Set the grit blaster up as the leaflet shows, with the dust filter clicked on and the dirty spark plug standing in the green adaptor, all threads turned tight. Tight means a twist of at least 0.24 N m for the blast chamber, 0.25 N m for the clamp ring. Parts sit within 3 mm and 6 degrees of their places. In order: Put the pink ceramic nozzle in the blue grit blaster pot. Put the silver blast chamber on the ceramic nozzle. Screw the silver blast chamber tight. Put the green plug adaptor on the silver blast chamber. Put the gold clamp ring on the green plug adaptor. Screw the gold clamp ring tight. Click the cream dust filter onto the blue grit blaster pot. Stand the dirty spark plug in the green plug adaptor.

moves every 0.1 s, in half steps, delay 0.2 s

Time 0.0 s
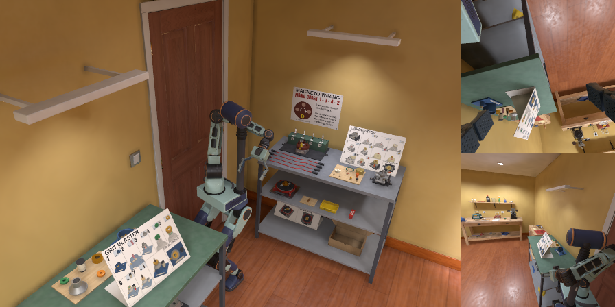C529 R532803729458568440584505447138e482739807

hold
R500496500
R500488500e500488500
R500478500e500474500
R500468500e500464500
R500458500e500460500
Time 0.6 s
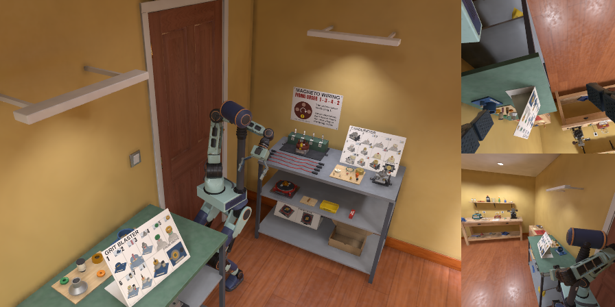C529 R532801729458568440585505447138e482738807

R500450500e499460502
R500448500e499460502
R500458500e500460500
R500460500e500460500
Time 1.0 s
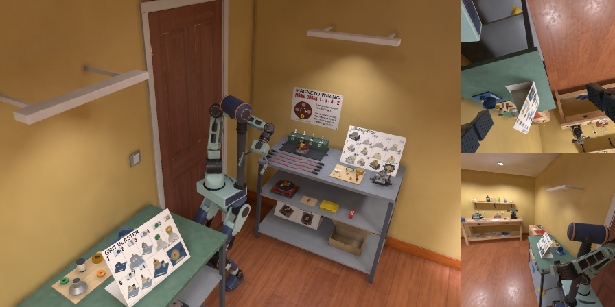C529 R532791729458568440585505447138e482730807

R500460500e500460500
R500462500e500460500
R500462500e500460500
R500460500e500460500
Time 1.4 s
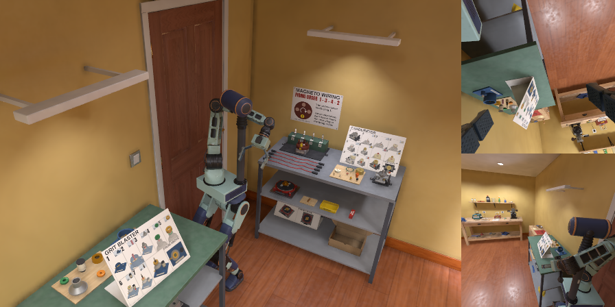C529 R532782729458568440585505447138e482721807

R500462500e500460500
R500462500e500460500
R500462500e500460500
R500460500e500460500
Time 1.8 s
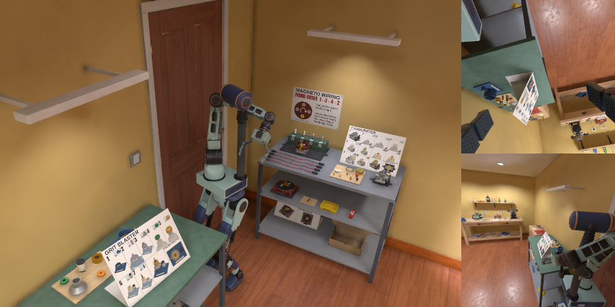C529 R532774729458568440585505447138e482712807

R500460500e500460500
R500458500e500460500
R500460500e500460500
R500464500e500460500
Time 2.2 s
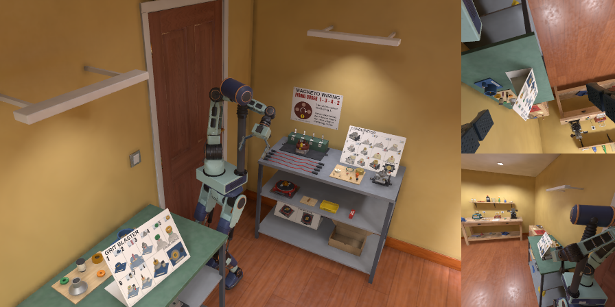C529 R532765729458568440584505447138e482703807

R500470500e501458498
R500480500e501468498
Re500486500
R500498500
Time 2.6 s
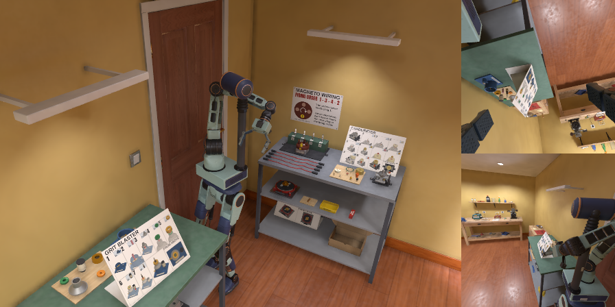C529 R532757729458568440584505447138e482694807

hold
hold
hold
Re502504508
Re510510525
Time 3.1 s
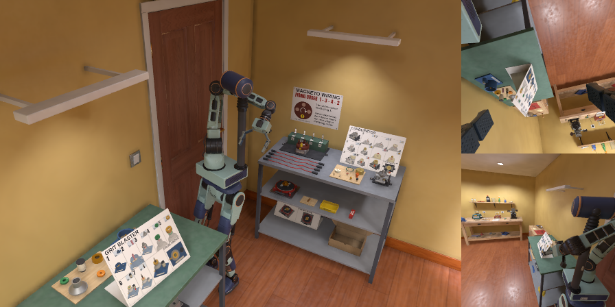C529 R532757729458568440584506447138e483692807

Re516516538
Re515514533
hold
hold
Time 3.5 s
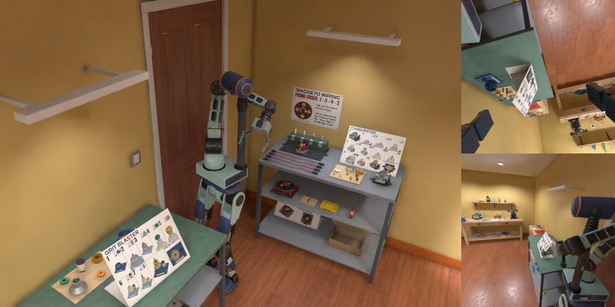C529 R532757729458568440584506447138e485694812

hold
hold
hold
B499501499
B498504498
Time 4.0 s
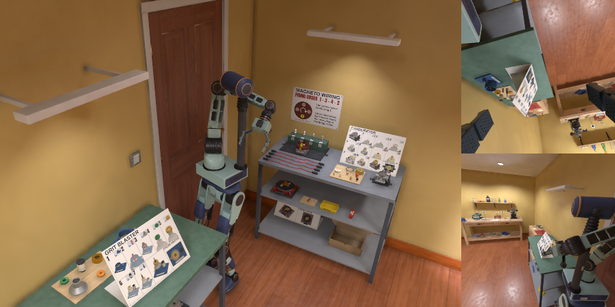C529 R532757729458568440584505447138e485695813

B497507496
B496510494
B495513493
B493516492
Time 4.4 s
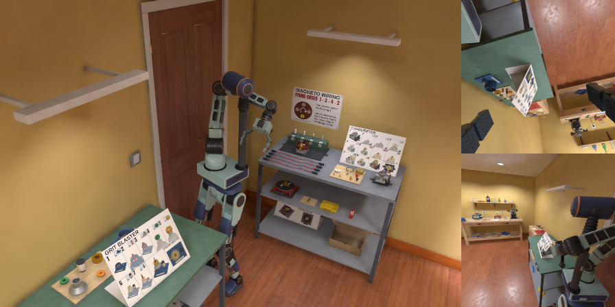C529 R533757728457568440584505446138e487695813

B492518490
B491520488
B490523486
B489526485
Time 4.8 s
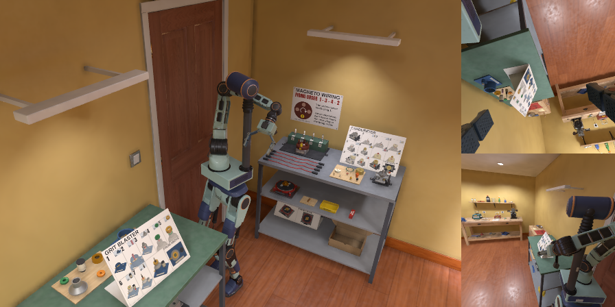C529 R539757723456568442582505444138e495695810

B489527485
B488529484
B487532482
B486533481
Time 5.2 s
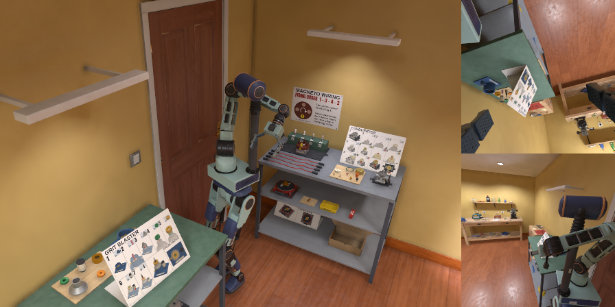C529 R548757716453568444580505440138e507695805

B485534481
B485536480
B485537479
B484538478
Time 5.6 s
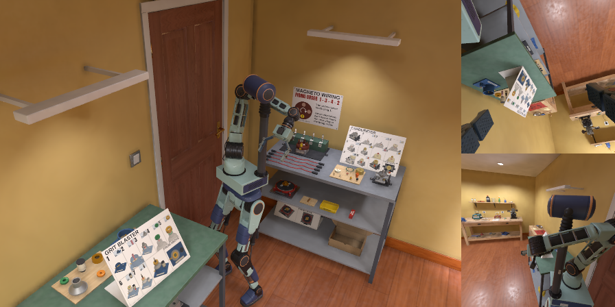C529 R559757706450568447576505435138e523695797

B483539478
B483539478
B484539478
B484539478
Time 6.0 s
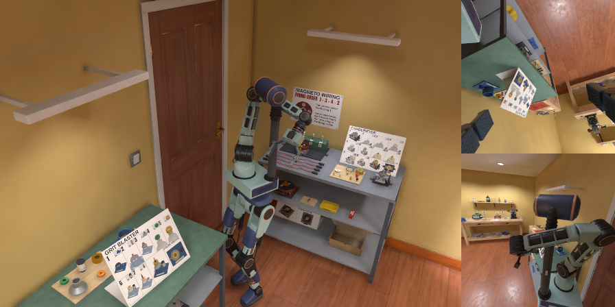C529 R570757694446568450572505430138e540695787

B484540477
B484539478
B484538479
B484536479
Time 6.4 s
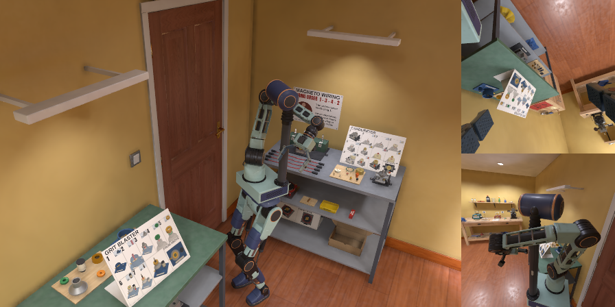C529 R581757681443568454567505426138e558695776

B485536479
B485535480
B486534481
B487532482
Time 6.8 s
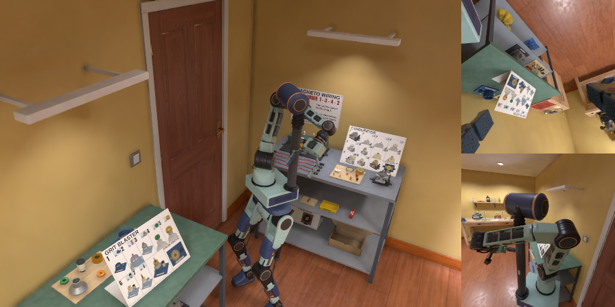C529 R591757668440568458562505421138e574695764

B487531483
B488527485
B489525485
B490524486
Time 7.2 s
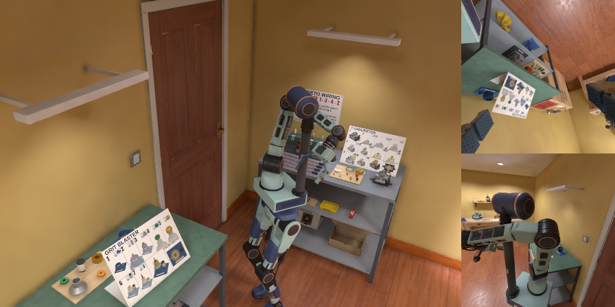C529 R598757656438568461557506418138e587695753

B491522488
B492519489
B493516491
B494514492
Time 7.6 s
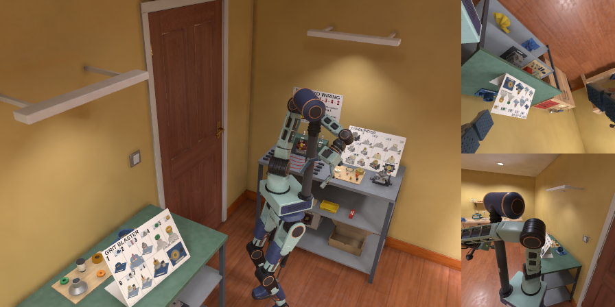C529 R603757647436568464554506416138e596695744

B495511494
B496508495
B497505497
hold
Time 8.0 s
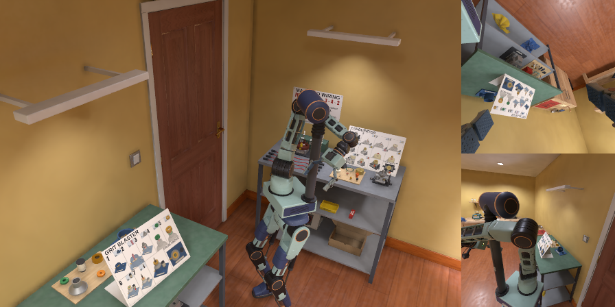C529 R606757642436568465552506415138e602695739

B501502499
B502504498
B503507496
B503510495
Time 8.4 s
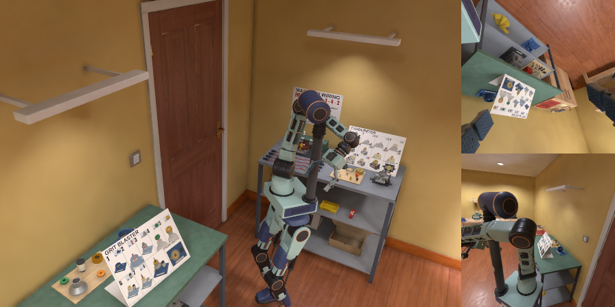C529 R606757641435568465551505414138e603695737

B505514493
B506517491
B507519490
B508522488
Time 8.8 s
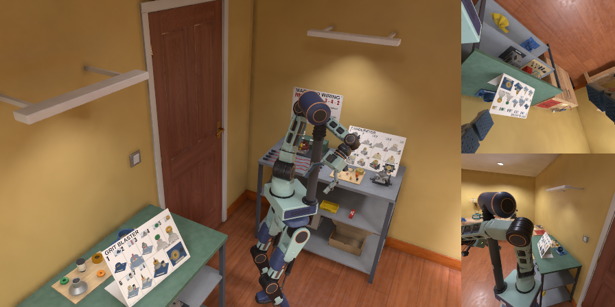C529 R605757635435568466550505414138e603695733

B509525487
B510527486
B511529485
B512531483
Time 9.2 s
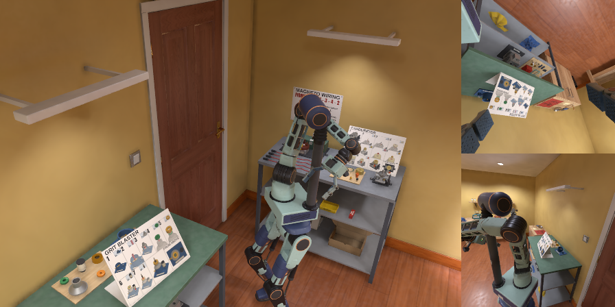C529 R602757624434568469547505412138e603695722

B513533482
B513534481
B513536481
B514537481
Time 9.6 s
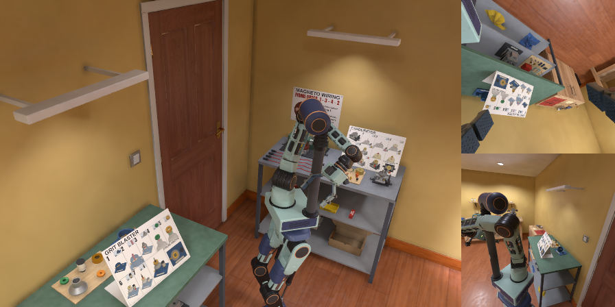C529 R596757608432568473542505409138e603695706

B515537480
B515537480
B514538479
B514538479
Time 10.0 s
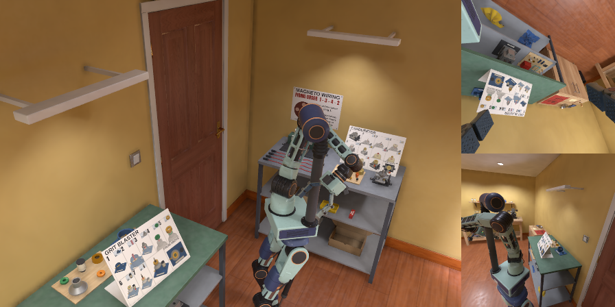C529 R589757590430568477536505407138e602695688

B514538480
B515538480
B514537480
B514536481
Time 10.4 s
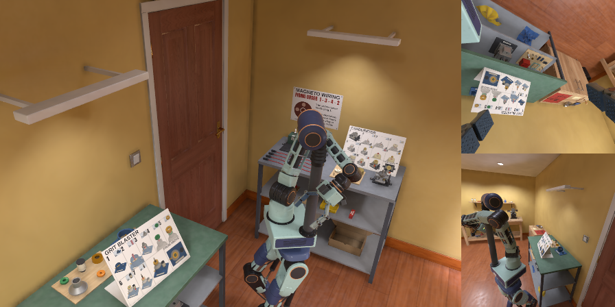C529 R580757572429568481530505405138e599695669

B513535482
B512533482
B512531483
B511529484
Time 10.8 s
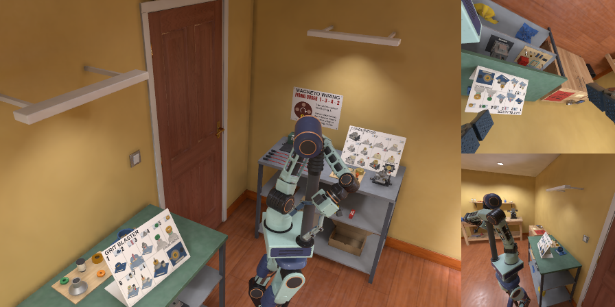C529 R571757556428568485525506403138e596695651

B510527486
B509525487
B509522488
B508520489
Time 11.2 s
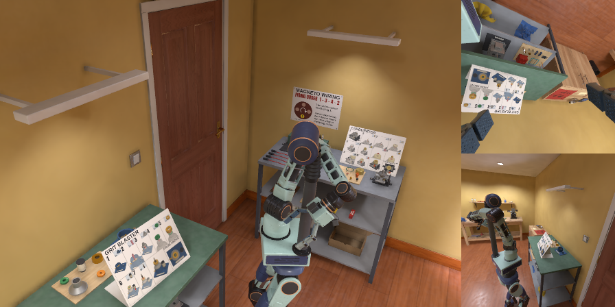C529 R563757543428568489520506402138e592695637

B506516491
B505514493
B504511495
B502507496
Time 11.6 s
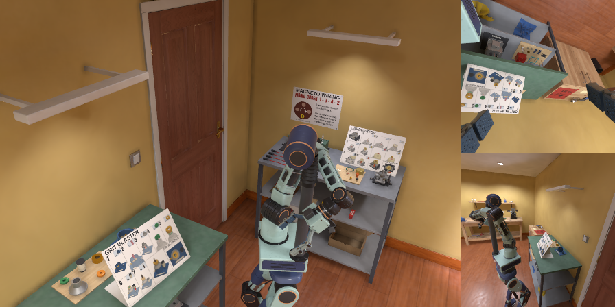C529 R557757536427568491517506402138e589695627

B501504498
B501502499
B502503498
B505507494
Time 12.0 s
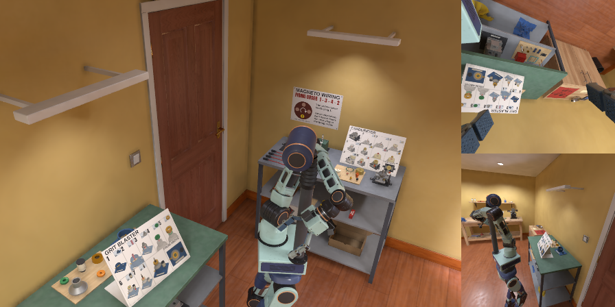C529 R556757533427568492516505401138e588695623

B509513491
B512518488
B515521486
B517524483
